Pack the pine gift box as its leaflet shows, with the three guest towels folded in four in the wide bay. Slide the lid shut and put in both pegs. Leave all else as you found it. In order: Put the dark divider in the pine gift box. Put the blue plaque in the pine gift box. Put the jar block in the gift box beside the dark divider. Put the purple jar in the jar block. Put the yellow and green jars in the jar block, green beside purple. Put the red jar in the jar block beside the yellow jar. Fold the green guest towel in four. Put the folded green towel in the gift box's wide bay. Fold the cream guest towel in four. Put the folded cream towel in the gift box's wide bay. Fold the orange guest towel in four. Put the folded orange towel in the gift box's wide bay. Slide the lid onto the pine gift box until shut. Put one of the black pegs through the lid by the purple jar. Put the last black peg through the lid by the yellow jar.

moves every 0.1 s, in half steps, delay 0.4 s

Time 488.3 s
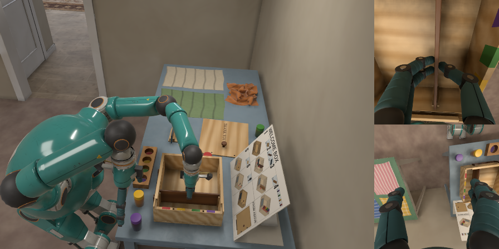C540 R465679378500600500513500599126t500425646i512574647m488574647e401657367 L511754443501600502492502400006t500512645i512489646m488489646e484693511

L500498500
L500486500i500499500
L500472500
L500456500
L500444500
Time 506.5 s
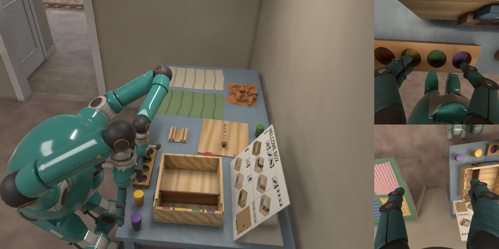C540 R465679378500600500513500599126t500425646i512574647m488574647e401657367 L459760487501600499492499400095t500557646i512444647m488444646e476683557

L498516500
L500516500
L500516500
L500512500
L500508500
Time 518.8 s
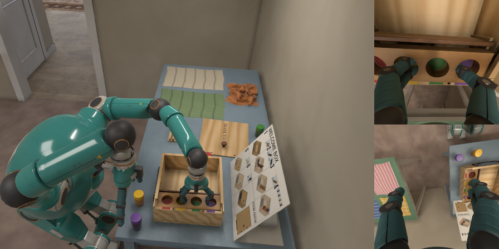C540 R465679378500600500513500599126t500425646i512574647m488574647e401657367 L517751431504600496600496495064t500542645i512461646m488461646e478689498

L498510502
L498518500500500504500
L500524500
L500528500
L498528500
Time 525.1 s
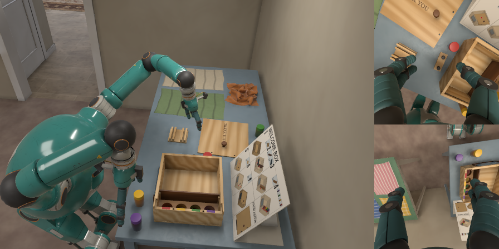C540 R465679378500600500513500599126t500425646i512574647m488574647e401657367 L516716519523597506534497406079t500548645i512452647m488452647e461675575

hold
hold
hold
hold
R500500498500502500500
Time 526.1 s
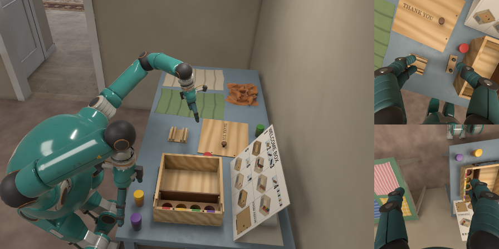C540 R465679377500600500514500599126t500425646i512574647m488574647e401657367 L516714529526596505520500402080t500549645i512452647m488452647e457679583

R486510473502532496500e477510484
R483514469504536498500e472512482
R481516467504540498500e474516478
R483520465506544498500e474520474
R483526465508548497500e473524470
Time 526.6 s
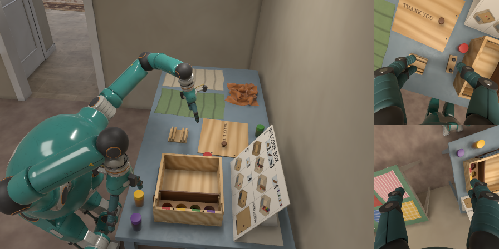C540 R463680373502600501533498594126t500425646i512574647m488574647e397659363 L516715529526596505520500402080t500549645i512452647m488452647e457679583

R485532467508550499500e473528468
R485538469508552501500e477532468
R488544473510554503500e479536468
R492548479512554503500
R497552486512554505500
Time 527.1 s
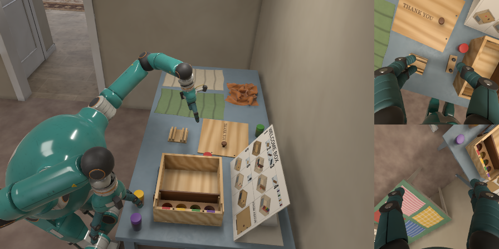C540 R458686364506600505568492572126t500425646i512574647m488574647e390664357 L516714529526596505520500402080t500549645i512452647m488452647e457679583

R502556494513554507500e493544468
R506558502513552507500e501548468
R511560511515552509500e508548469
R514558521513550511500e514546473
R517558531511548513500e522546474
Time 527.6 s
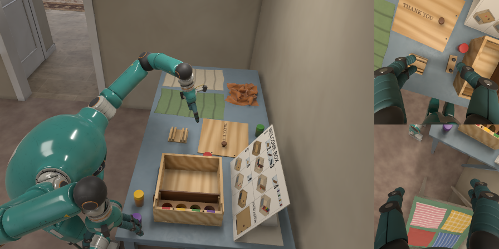C540 R456699358508599512595489529126t500425646i512574647m488574647e385674348 L515714529526596505520500402080t500549645i512452647m488452647e457679583

R519556539509546513500e528544478
R520552547507542513500e537538483
R521548557507540515500
R519544563503540516500
R517540567501538514500e546522496
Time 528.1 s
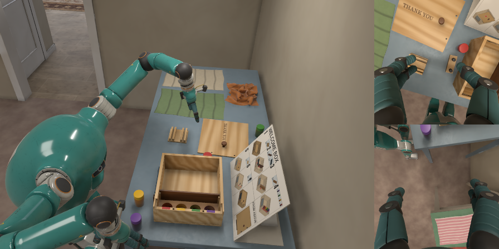C540 R459715364506598521598498481126t500425646i512574647m488574647e387687340 L515714529526596505520500402080t500549645i512452647m488452647e457679583

R513534567499534512500e544512500
R510530571497534512500e548508504
R506528572495532510500e549506506
R501522566493530509500e547498510
R499520562493528507500e545494512
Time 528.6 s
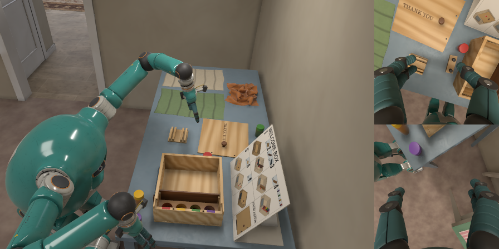C540 R464727380501597523585512448126t500425646i512574647m488574647e399696336 L516714529526596506520500402080t500549645i512452647m488452647e457679583

R497518556490526505500e541488515
R492516553490524505500e537486515
R490514547490522503500e535488515
R489512541490520501500e531486516
R489512535490520501500e527482516
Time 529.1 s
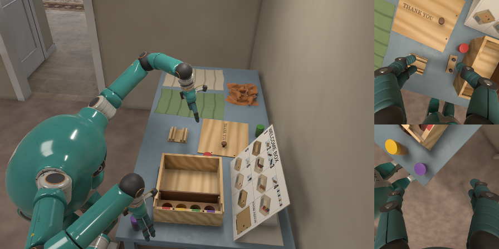C540 R464734398498599517565514425126t500425646i512574647m488574647e412697338 L516714529526596506520500402080t500549645i512452647m488452647e457679583

R488510529490518499500e523482516
R488508525492516499500e519482516
R490508521492514499500e515482513
R491506515494510498500e513486513
R493504511496508498500e509490509
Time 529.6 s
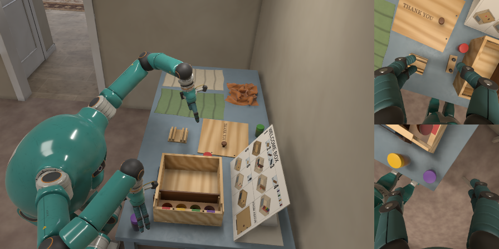C540 R461738410498600507548507413126t500425646i512574647m488574647e422692343 L516714529526596505520500402080t500549645i512452647m488452647e457679583

R495504508496506498500e507490507
R496502506498504500500
hold
hold
hold
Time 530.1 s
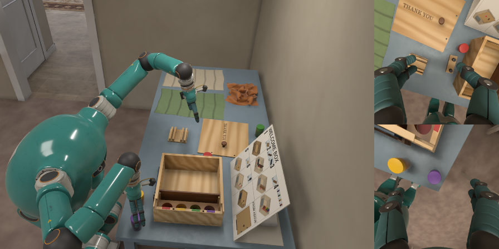C540 R459739414500600501539501408126t500425646i512574647m488574647e426688346 L516714529526596506520500402080t500549645i512452647m488452647e457679583

R500508500t500505500i500495500m500495500
R500518502t500509500i500491500m500491500
R498522502t500506501i500499500m500499500
R498522504t500505502i500497501m500497501
R498522504t500504500i500495500m500495500
R500522502t500508499i500489500m500489500
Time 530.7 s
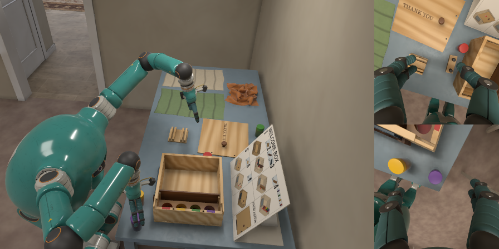C540 R458740415500600500538500407126t500426646i512573647m488573647e427688347 L515714529526596505520500402080t500549645i512452647m488452647e457679583

R500522502t500508498i500491499m500491499
R498522504t500507499i500491499m500491499
R500522502t500506499i500490499m500490499
R500522502t500505500i500489500m500489500
R500522502t500506500i500488500m500488500
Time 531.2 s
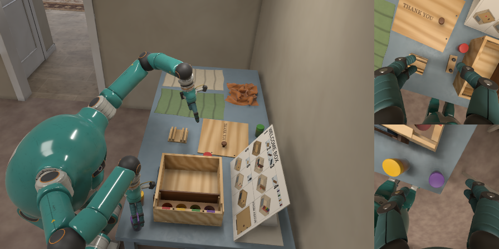C540 R458746416500600500538500407109t500437647i512562648m488562648e428690347 L516714529526596505520500402080t500549645i512452647m488452647e457679583

R500522500t500507500i500488500m500488500
R500522500t500508500i500495500m500495500
R500522500t500508500i500495500m500495500
R500520500t500508500i500495500m500495500
R500518500t500508500
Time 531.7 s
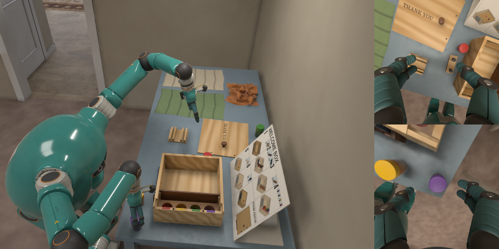C540 R458752416500600500538501407084t500446646i512548647m488548647e430692347 L516714529526596505520500402080t500549645i512452647m488452647e457679583

R500512500t500499500i500498500m500498500
Rt500503500i500494500m500494500
Rt500503500i500499500m500499500
Ri500498500m500498500
Rt500509499i500495499m500495499
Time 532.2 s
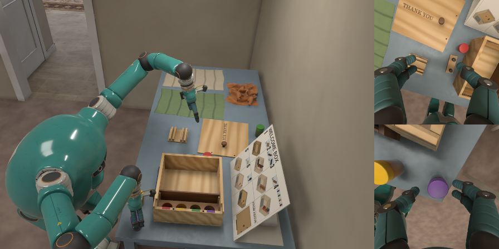C540 R458758416499600500538501407063t500458646i512538647m488538647e430694347 L516714529526596505520500402080t500549645i512452647m488452647e457679583

Rt500505500i500495500m500495500
Rt500505500i500495500m500495500
Rt500505500i500496500m500496500
Ri500495500m500495500
Rt500505500i500495500m500495500
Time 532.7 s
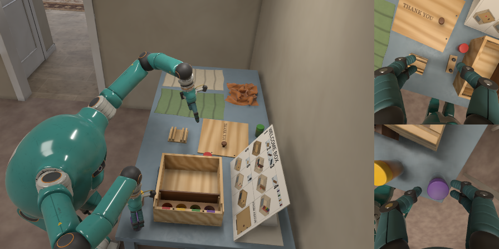C540 R458759416500600500538501407055t500462645i512535646m488535646e431694347 L516714529526596505520500402080t500549645i512452647m488452647e457679583

Rt500505500m500496500
Ri500501500m500496500
Rt500505500m500495500
Rt500503499i500497499m500497499
Rt500507498i500492499m500494498
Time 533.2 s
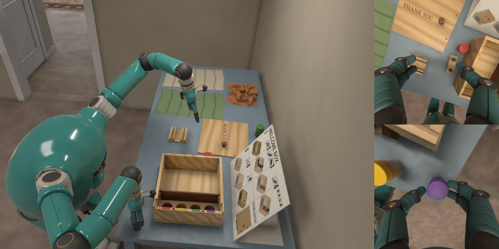C540 R458758416500600500538501407040t500470645i512528646m488527646e431694347 L516714529526596505520500402080t500549645i512452647m488452647e457679583

Rt500506498i500493499
Rt500507498i500494499m500493498
Rt500508498
Rt500509498i500493499m500492499
Rm500492498
R500498500t500510497
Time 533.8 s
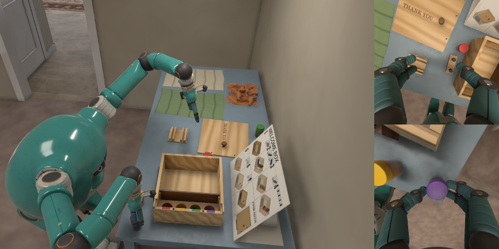C540 R458759416500600500538501407035t500474645i512526646m488525646e431694347 L516714529526596505520500402080t500549645i512452647m488452647e457679583

R500486500i500492498m500491498
R500472502
R498456502
R498442500t500511497i500491498
R500434500t500512496i500490497m500489497
R500432500e493474507
R498432500e493470511
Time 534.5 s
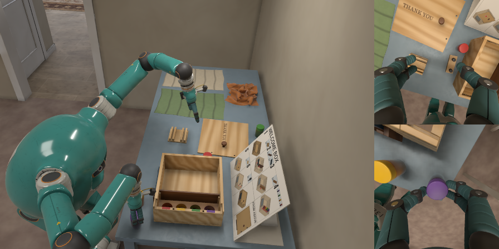C540 R458754416500600500538501407034t500474645i512526647m488525647e430693347 L516714529526596505520500402080t500549645i512452647m488452647e457679583

R500434500
R504440502
R512446503
R529458506500504500500
R545470510500510500500
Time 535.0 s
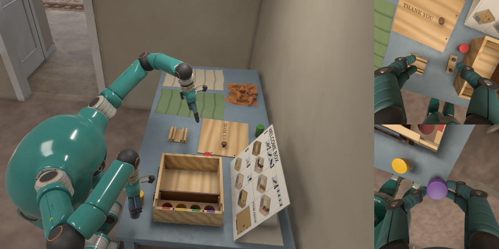C540 R458737416500600500538500407034t500474645i512525646m488525647e428687348 L516714529526596505520500402080t500549645i512452647m488452647e457679583

R563486515498514500500
R580496516498514500500
R586500517500514500500
R588500517500516498500e543496541
R588500517500516498500e544498543
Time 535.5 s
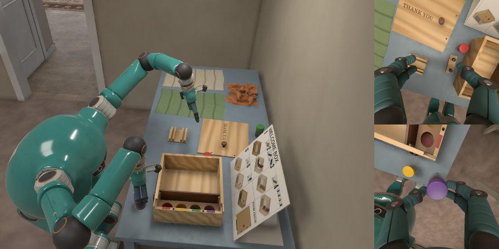C540 R466725418500600500533500406034t500474645i512525646m488525647e431683352 L515714529526596506520500402080t500549645i512452647m488452647e457679583

R588500517500514498500e544500545
R588502517500514498500e542500549
R586500517500516498500
R586498519500516498500
R588500519500516498500
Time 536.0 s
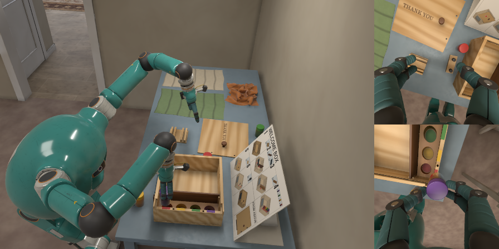C540 R489725423499600500519500402034t500474645i512525646m488525647e445683363 L515714529526596506520500402080t500549645i512452647m488452647e457679583

R588500517500514498500
R584500517500514496500
R574506516500514496500
R561512513500512498500
R543518509500508498500
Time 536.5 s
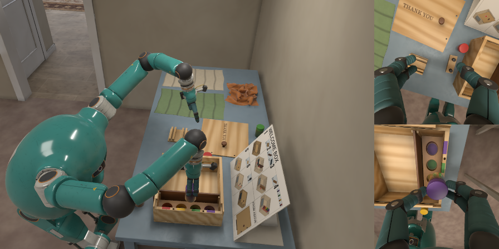C540 R513726428499600500505500400034t500474645i512525646m488525647e457684379 L516714529526596506520500402080t500549645i512452647m488452647e457679583

R528522504
R516528503500502498500
R510534501
R504540502e501510490
R502542500
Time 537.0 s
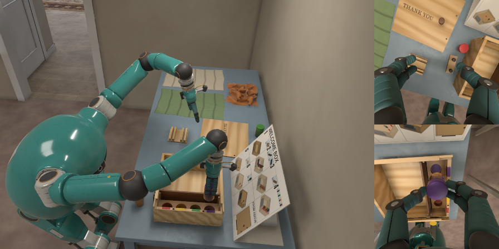C540 R530729431500600500495500400034t500474645i512525646m488525647e465687396 L516715529526596506520500402080t500549645i512452647m488452647e457679583

R500542500
R500544498
R500536498
R500528500
R500516502
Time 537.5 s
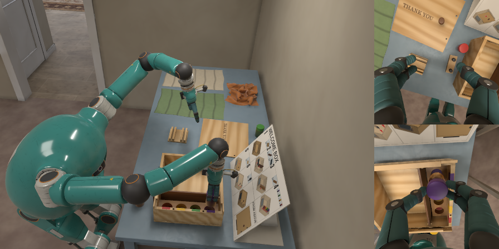C540 R532739431500600500494500400034t500474645i512525646m488525647e466691396 L516714529526596505520500402080t500549645i512452647m488452647e457679583

hold
R500498500
hold
hold
hold
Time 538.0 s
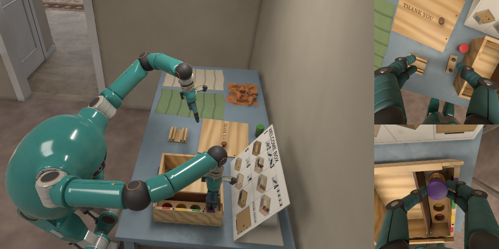C540 R532747431500600500494500400034t500474645i512525646m488525647e467695393 L516714529526596505520500402080t500549645i512452647m488452647e457679583

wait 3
R498502502
R496508502
R496510500
R498510500
R500510500
R502510500
R500510500
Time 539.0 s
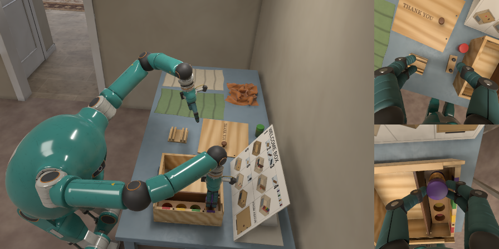C540 R531748432501600500494500400034t500474645i512525646m488525647e467696393 L516714529526596505520500402080t500549645i512452647m488452647e457679583

R500510500
hold
hold
hold
Rt500506499i500495499m500494499
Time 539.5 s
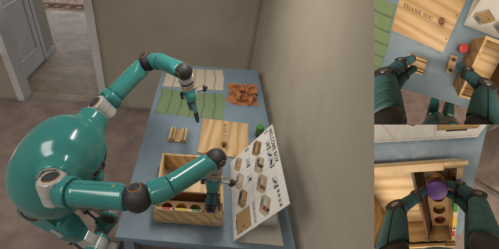C540 R531751432500600500494500400034t500474645i512525646m488525647e467697392 L516715529526596505520500402080t500549645i512452647m488452647e457679583

Rt500501500i500499500m500499500
Rt500499500i500502500m500502500
Rt500498500i500503500m500503500
Rt500497500i500503500m500503500
Rt500498500m500503500
Rt500498500
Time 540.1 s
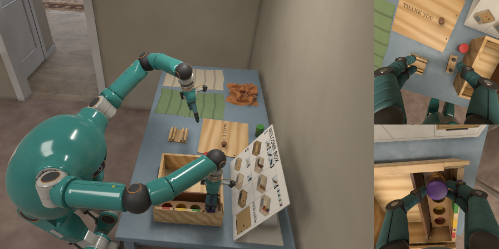C540 R531752432500600500494500400035t500473645i512525647m488525647e467698392 L516714529526596505520500402080t500549645i512452647m488452647e457679583

Ri500501500
hold
Ri500501500
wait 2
R500488500
R500472500
R500456502
R498446502
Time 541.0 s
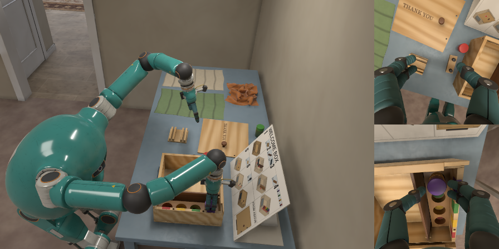C540 R531751432501600500494500400042t500470645i512529647m488529647e467698392 L516714529526596505520500402080t500549645i512452647m488452647e457679583

R492444503
R482450503498498500500t500498500i500501500m500502500e488468499
R464464505498490500500
R443478509500480502500t500498500i500502500m500502500
R423492512500474502500
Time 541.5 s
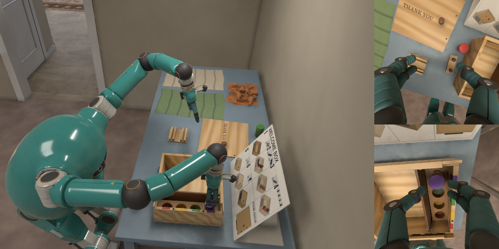C540 R531743432501600500494500400043t500470645i512530647m488529647e467694394 L516714529526596505520500402080t500549645i512452647m488452647e457679583

R409500515500470500500t500498500i500503500m500502500
R403502518500470502500e472488448
R403502518500470502500t500497500i500503500m500503500e472488456
R403502518500470502500e475492462
R403502518500470502500t500497500i500502500m500503500e477492468
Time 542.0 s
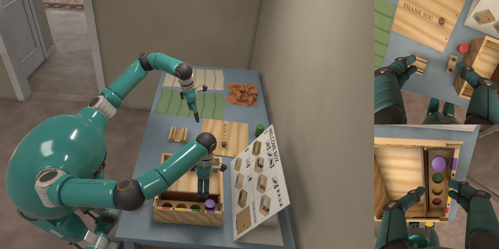C540 R519734434501600499507499400046t500468645i512531647m488531647e462688386 L516715529526596505520500402080t500549645i512452647m488452647e457679583

R403502518500468502500
R403502518500468502500t500498500i500502500m500502500
R405504518500470502500i500502500
R409502517500472502500t500498500i500502500m500502500
R423510514500474504500
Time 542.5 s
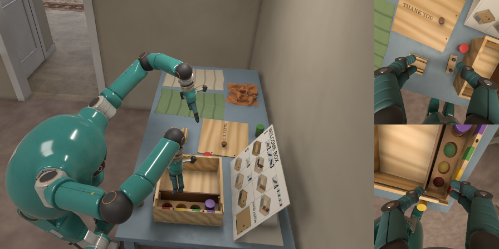C540 R492734438501600499535499406052t500465645i512534647m488534647e455685374 L516714529526596505520500402080t500549645i512452647m488452647e457679583

R443518511500480504500t500499500
R460528507500488502500i500501500e500502498 L500500500
R470538504500492500500e502508496
R478544504500494500500e506514498
R484546503500496502500e508516499
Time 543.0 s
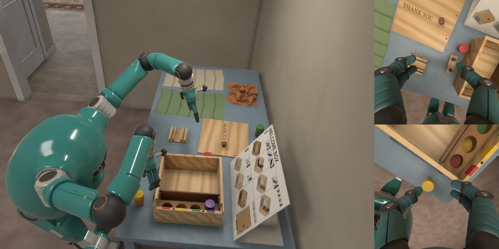C540 R467736443501600499559499420057t500462645i512536647m488536647e451684370 L515714529526596505520500402080t500549645i512452647m488452647e457679583

R486540503500496502500e508516499
R490530501
R494516500
hold
hold
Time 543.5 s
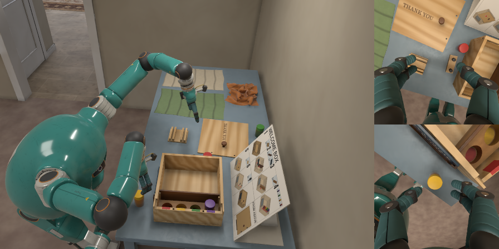C540 R459746444500600499566499425057t500462645i512537646m488537647e453686370 L515714529526596505520500402080t500549645i512452647m488452647e457679583

hold
R500512500t500501500i500499500m500499500
R500522500i500499500
R500528500t500504500i500497500m500497500
R500528500t500502500
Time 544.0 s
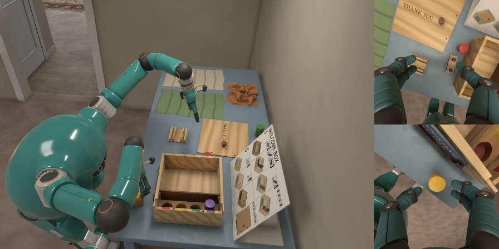C540 R457750444500600499567500425057t500462645i512537646m488537647e453688370 L515714529526596505520500402080t500549645i512452647m488452647e457679583

R498528498t500504500i500497500m500496500
R500524498t500501500i500499500m500499500
R500514500
Rt500499500
hold
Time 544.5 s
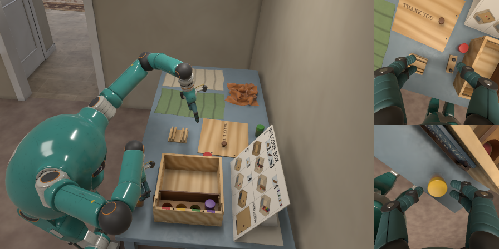C540 R457756444500600499567500425053t500465645i512534647m488534647e455691370 L515714529526596505520500402080t500549645i512452647m488452647e457679583

Rt500504500i500496500m500495500
Rt500505500i500495500
Rt500505500i500495500m500495500
Rt500505500i500495500m500495500
Rt500505500i500495500m500494500
Rt500505500i500495500m500494500
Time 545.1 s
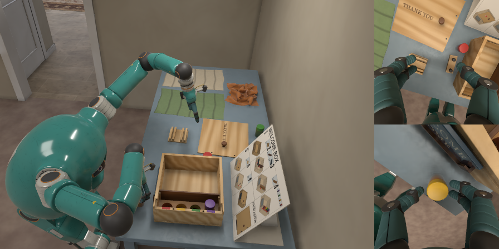C540 R457759444500600499567500426048t500467645i512532647m488532647e455693370 L515714529526596505520500402080t500549645i512452647m488452647e457679583

Rt500505500i500495500m500499500
Rt500501500i500499500m500498500
Rt500506498i500496499m500494498
Rt500510497i500493498m500490497
hold
Ri500493498
hold
Rt500510497
hold
R500498500
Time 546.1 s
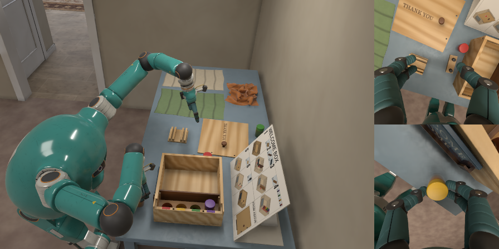C540 R457759444500600499567500425034t500474645i512525647m488526647e455693370 L515714529526596505520500402080t500549645i512452647m488452647e457679583

R500488498
R500474498
R500458498
R498444498i500493498m500491498
R498438498t500512497i500492498m500490498
R498438498t500513496i500491498m500489497
R500436498t500514496i500490498m500488497
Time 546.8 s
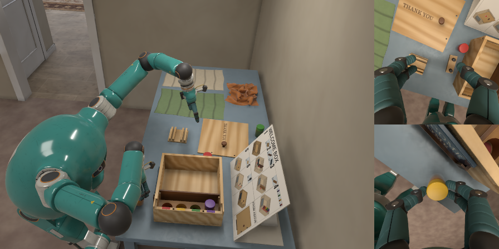C540 R457755444500600499567500426034t500474645i512525646m488526647e455692370 L515714529526596505520500402080t500549645i512452647m488452647e457679583

R500436496e482468497
R501444490500498500500e479472494
R507452481500496500500
R515464467500490500500
R522476452500482500500
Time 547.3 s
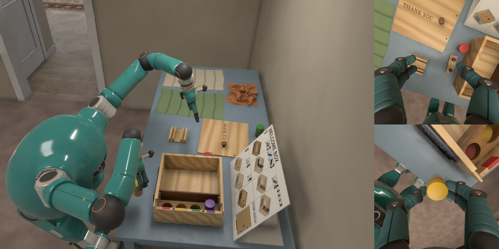C540 R457738443500600499567500425034t500474645i512525647m488525647e451684369 L515714529526596505520500402080t500549645i512452647m488452647e457679583

R527484440500478502500
R529490433500478502500
R531492433500478500500
R531494433500478500500
R527494440500480500500
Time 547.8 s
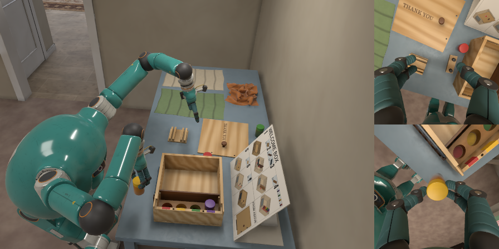C540 R461728434500600500574500433034t500474645i512525647m488525647e445681364 L515714529526596505520500402080t500549645i512452647m488452647e457679583

R524494446500482500500
R519496460500486500500
R512496473498492498500
R507498487498496498500
R502498496
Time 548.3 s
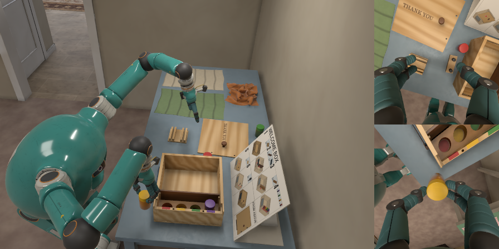C540 R469726417500600501586501449034t500474645i512525647m488525647e436687353 L515714529526596505520500402080t500549645i512452647m488452647e457679583

hold
hold
hold
R500500498 B500501500
R498500496 B500502500
R496500496 B501503500
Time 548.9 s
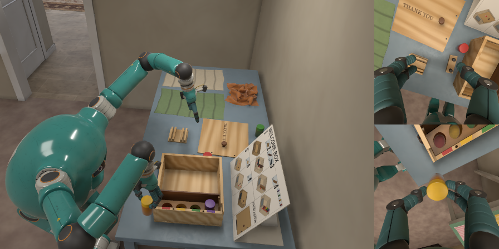C540 R471725412500600500589500454034t500474645i512525647m488525647e434689351 L515714529526596505520500402080t500549645i512452647m488452647e457679583

R496498494 B501504500
R497498490 B502506500
R495500488 B502506500
R493500489 B502507500
R491500485 B503508500
R491498485 B503509500
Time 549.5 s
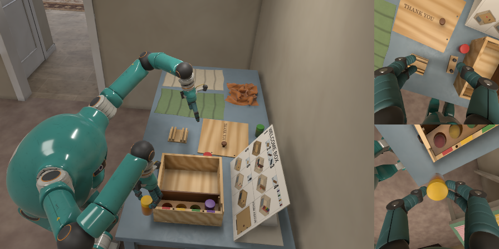C540 R471725412500600500589500454034t500474645i512525647m488525647e433689351 L516714531526596506520500402080t500549645i512452647m488452647e457679584

R493500483 B503509500
R490500481 B504510500
R488498479 B504511499
R488498479 B504512499
R488500477 B504513500
